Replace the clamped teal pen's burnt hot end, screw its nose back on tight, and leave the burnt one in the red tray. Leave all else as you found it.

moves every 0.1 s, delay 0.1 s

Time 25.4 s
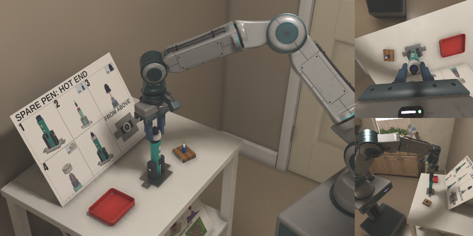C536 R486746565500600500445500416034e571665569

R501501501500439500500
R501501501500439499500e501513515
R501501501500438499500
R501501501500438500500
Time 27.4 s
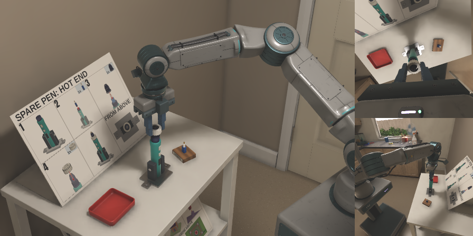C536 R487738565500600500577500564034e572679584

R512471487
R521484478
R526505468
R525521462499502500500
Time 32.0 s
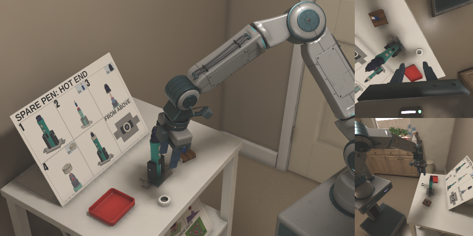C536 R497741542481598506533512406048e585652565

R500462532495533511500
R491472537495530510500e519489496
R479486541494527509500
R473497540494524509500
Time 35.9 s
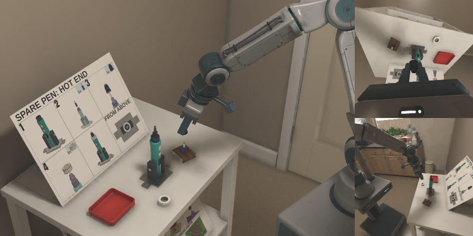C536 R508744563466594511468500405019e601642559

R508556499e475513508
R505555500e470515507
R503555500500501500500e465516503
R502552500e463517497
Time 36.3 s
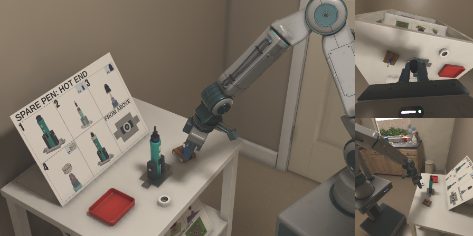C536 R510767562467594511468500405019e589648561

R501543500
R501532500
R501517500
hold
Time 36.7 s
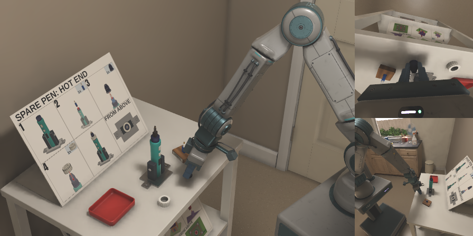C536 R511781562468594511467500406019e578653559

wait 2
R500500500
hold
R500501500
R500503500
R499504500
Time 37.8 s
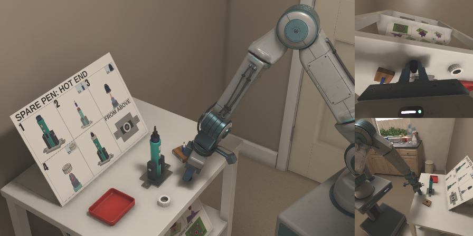C536 R510783562467594511467500406019e576653557

hold
hold
R501500500
hold
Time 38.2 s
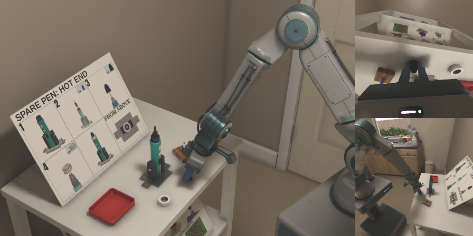C536 R510783562467594511467500406019e577653558

hold
R500500500500500500514
R500500500
hold
hold
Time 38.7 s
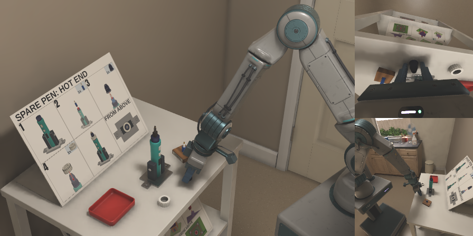C536 R510783562467594511467500406033e577653558

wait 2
R500487500
R501472500
R502459500500502500500
R501453499500504499500
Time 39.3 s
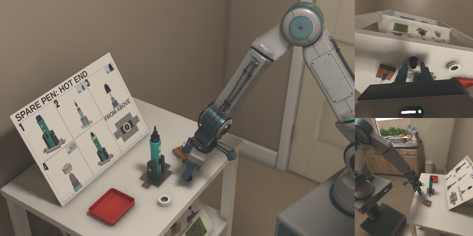C536 R511775562467594511467500406033e584649559

R500449498500505499500
R501447498500505500500e533482493
R500447498500506501500e530483489
R498448498500507500500e525485485
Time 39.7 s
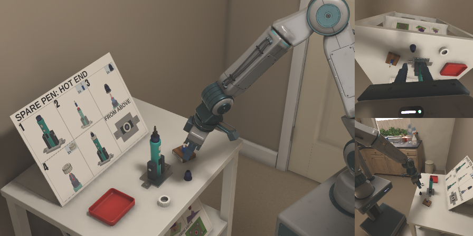C536 R511754562468594514460500408033e598641556

R491450497500507500500e517490485
R484453499500506500500
R472462503500506501500
R462472506500506501500
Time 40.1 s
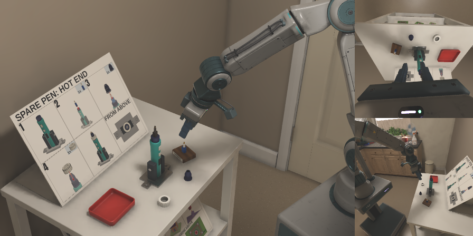C536 R506734561470594517452501413033e601639552

R455486508500506500500
R457497509501505500500
R469509507501503501500
R483515504501502501500
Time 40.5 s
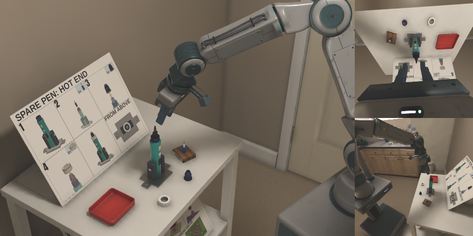C536 R489729565471594520445501417033e588646557

R493511502
hold
hold
hold
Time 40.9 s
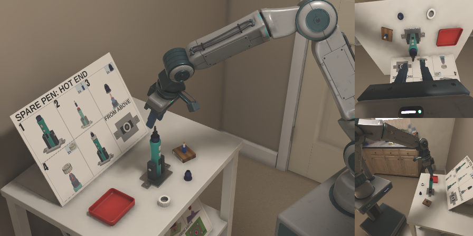C536 R486733565471593521444501417033e586648557

hold
R500510500499500500492
R500520500
R500525501
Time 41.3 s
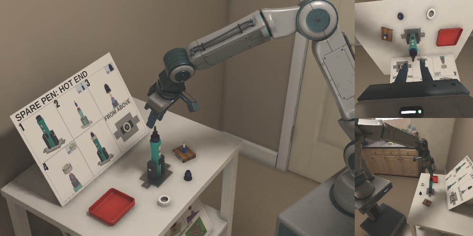C536 R486735565471593520444500417025e584649558

R500521501500500501500
R500514500e496504504
R501510500e497503504
hold
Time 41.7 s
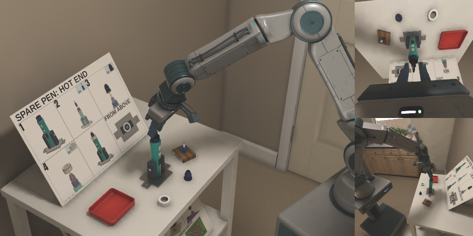C536 R486743565470593520444500417025e583650560

R500502500
hold
R500500500
R500500500500500500474
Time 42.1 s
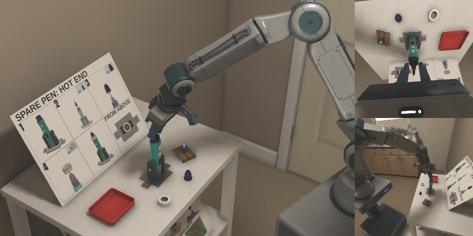C536 R486744565470593520444500417025e582650560

hold
hold
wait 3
R500493500
R500486499
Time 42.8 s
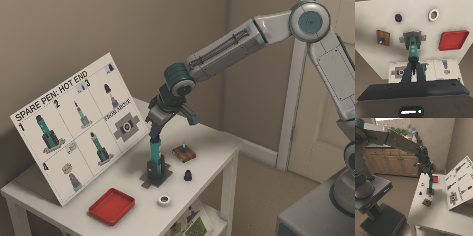C536 R486744565470593520444500417011e583650560

R497479495500499500500
R491477489500497500500
R480484477499493500500
R470494467499489500500
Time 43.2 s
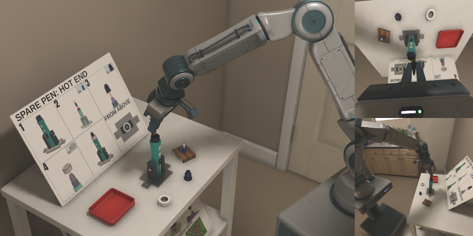C536 R483736563469593519446500416011e582650558

R464507460500487500500e469520498
R463515458501485500500e466524498
R466524461500484501500
R468531464500484501500
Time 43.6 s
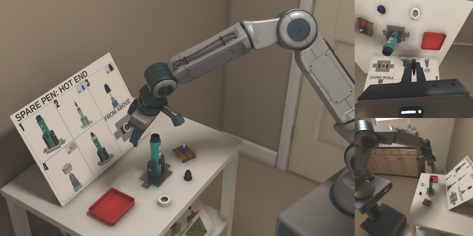C536 R469739546467593513464500407011e568659557

R472538468500485501500
R475543472500485502500
R482548480500487502500
R489549487501489502500e480528503
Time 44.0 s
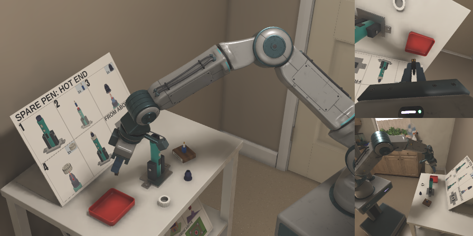C536 R457755534463593505485500401011e556671555

R495543493501492501500e486523504
R498533498500496501500
R500518500
hold
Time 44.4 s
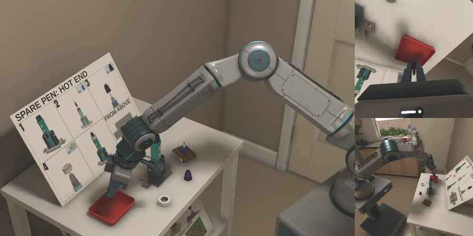C536 R455772531462592502494500400011e552679556

hold
hold
R500500501
R500502500
R500505500
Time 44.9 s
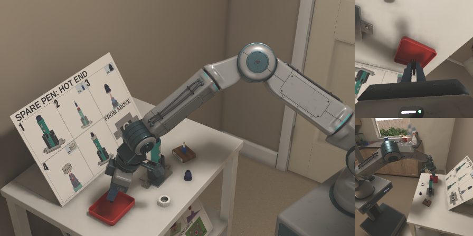C536 R455772531462592502494500400011e552679556

R500506500
R500506500
R500506500
R500506500
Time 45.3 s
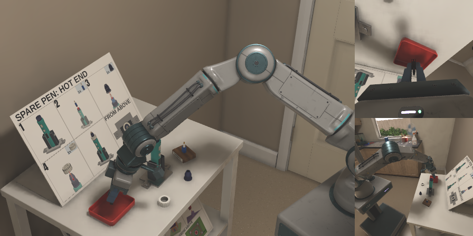C536 R455775531462592502494500400011e551680556

R500505500
R501505500
R501506500
R500506500
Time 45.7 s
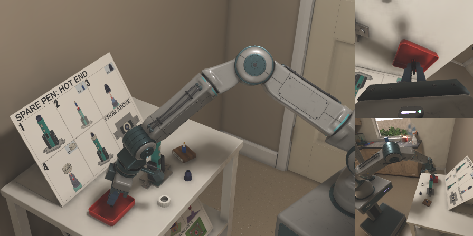C536 R455777531462592502494500400011e550681556

R500506500
R500506501
R500500500
hold
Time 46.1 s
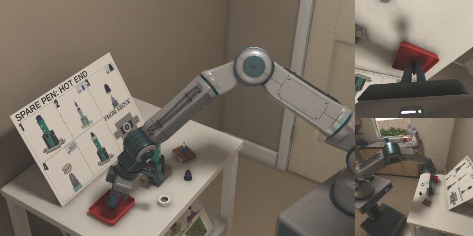C536 R455778531461592502494500400011e550681556

hold
hold
hold
hold
R501500501500500500517
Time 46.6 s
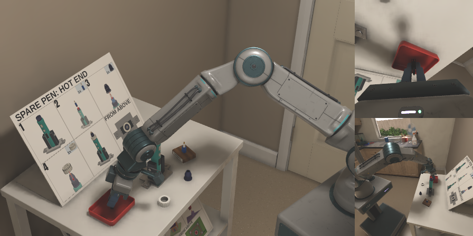C536 R455778531462592502494500400011e550681556

hold
hold
hold
hold
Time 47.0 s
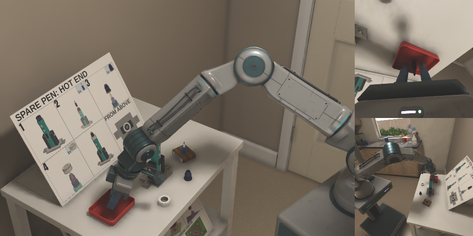C536 R455778531462592502494500400028e550681556

hold
R500486500
R501473500
R509468502500501500500
R520476504500504499500
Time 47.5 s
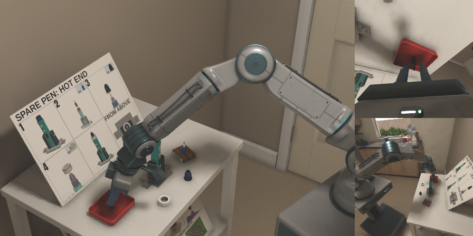C536 R456771531462592502494500400028e553676556

R534483509499507499500
R547488512499510498500e530465503
R553492515499513498500e533464501
R553494515499514498500e533466496
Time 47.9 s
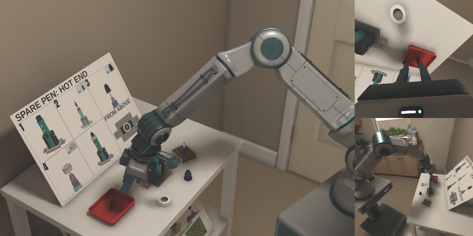C536 R471765535464593506483499402028e565662556

R553495517499515498500e533468493
R553495520500516498500e533471491
R552496523500516498500
R549497526500517498500
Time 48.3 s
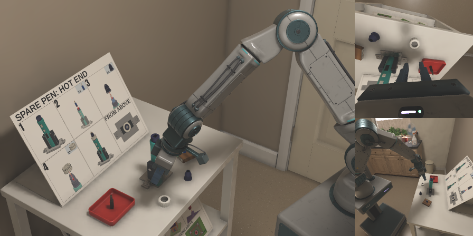C536 R493763542467594513462499408028e578650553

R546496531500517499500
R542496536500517499500
R533498544500517499500
R522499550500516499500
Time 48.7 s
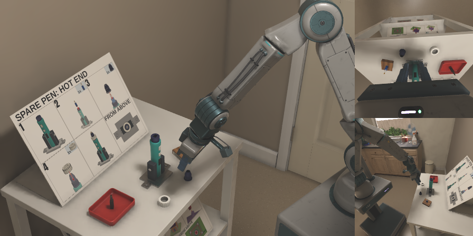C536 R512761555473594520441499420028e590643550

R508500553501515500500
R497501553501514500500e497509520
R487503552501513500500e490514524
R481505548501511501500e486517523
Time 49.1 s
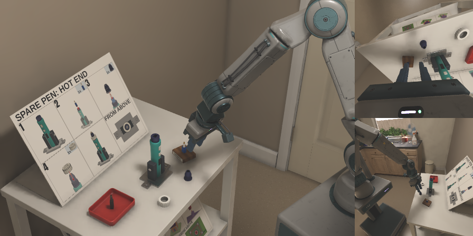C536 R514761577478594526425500434028e589646557

R483509535501508501500e484516517
R488512522501505501500e486513511
R494508510e491507505
Re497503501
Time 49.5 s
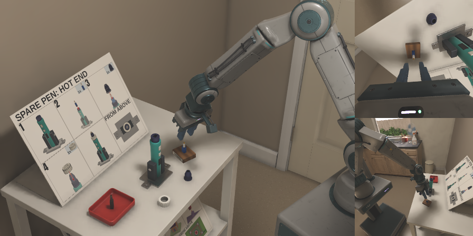C536 R508765590479594529418500442028e584651563

hold
R500500500
R500502500500500500495
R500512499
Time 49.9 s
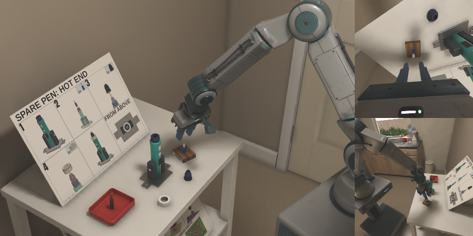C536 R508765590479593529418500442024e584651563

R501522498501501500500
R501526499
R500524499
R500518500
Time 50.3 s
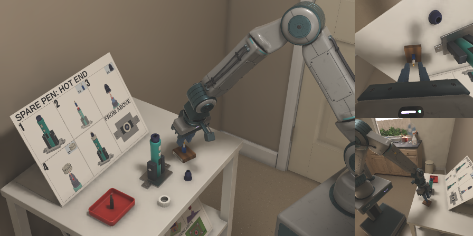C536 R508774590480593530418500443023e578655563

R500512500
R500505500
hold
hold
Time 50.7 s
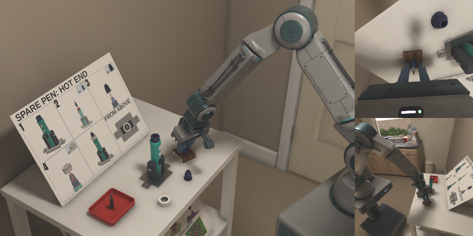C536 R508778590480593530418500443023e576656563

hold
R500500500500500500477
hold
hold
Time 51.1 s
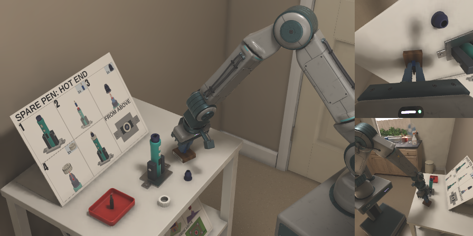C536 R508778590480593530418500443008e576656563

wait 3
R500493500
R500484500500499499500
R500471499499490497500
R499463497497480494500
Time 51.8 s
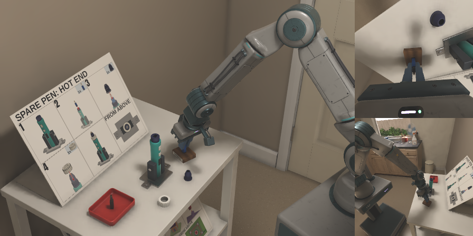C536 R508772589480594529421502439008e580654563

R497458494496469492500e535494525
R495457491495462492500e533500528
R493459489495458493500e527505528
R491461487495457494500e520509526
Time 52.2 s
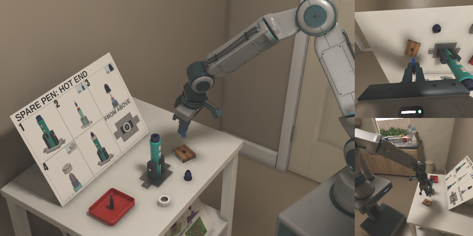C536 R506757587479597515453504412008e591652571

R488464485495457496500e513513525
R486467483495457499500e506517525
R483469481495457501500e500520523
R481470479495457503500e494523521
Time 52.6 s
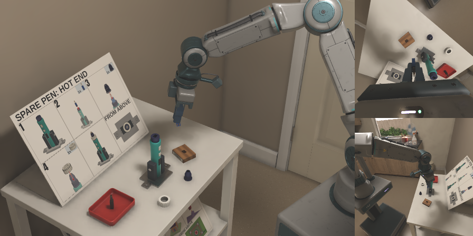C536 R500740580479598494520498402008e597659583

R477473475496458505500e486526518
R475478471496459506500
R474489471496464507500
R475502474496470507500
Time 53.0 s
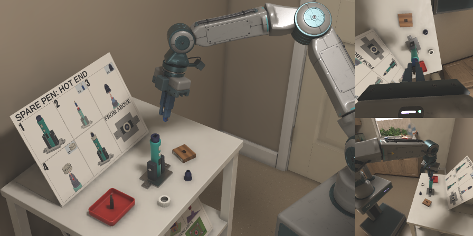C536 R490731569480595477571497429008e589669589

R484515484497481505500
R493521492499490503500
R500515498
hold
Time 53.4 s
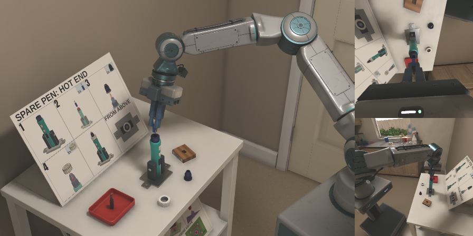C536 R486737565480594471583500444008e584676591

R500500500
R500500500
hold
R500502500
R499504499
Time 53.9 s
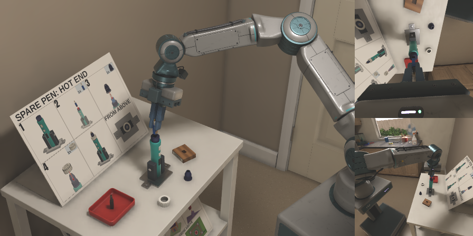C536 R486738565480594471583500444008e584676591

R499505499
R500505499
R500505500
R500505500
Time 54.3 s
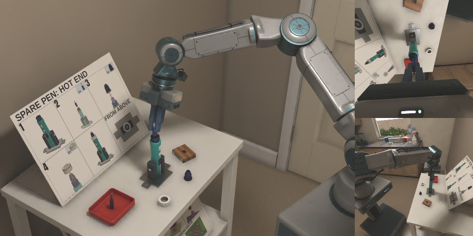C536 R486740564480594471583500444008e584677591

R500505500
R500506500
R500505500
R500505500
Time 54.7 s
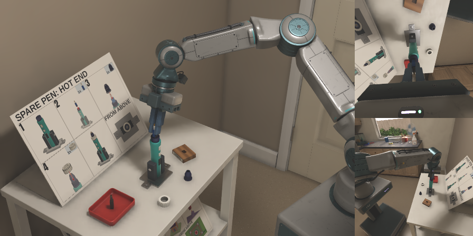C536 R486742564480594471583500444008e584678592

R500505500
R500505500
R500504500
hold
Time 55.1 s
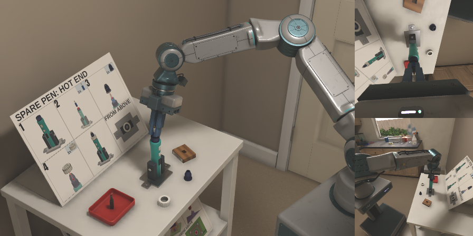C536 R486743564480593471583500443008e584678592

hold
R500500500
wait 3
R500500500500500500530
hold
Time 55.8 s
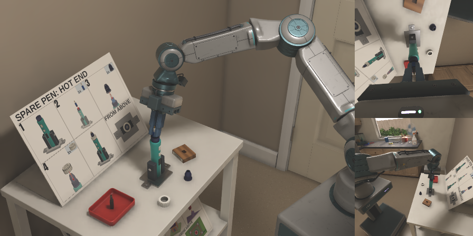C536 R486743564480594471583500444028e584678592

hold
R500500500
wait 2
R500486500
R501471499500501500500
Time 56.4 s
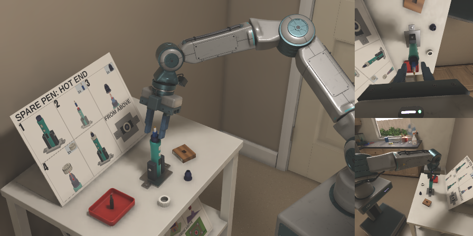C536 R486742564480594471583500443038e584677592

R508459498501507499500
R516458498501514497500
R528467496502520497500
R535483495502524497500e539462484
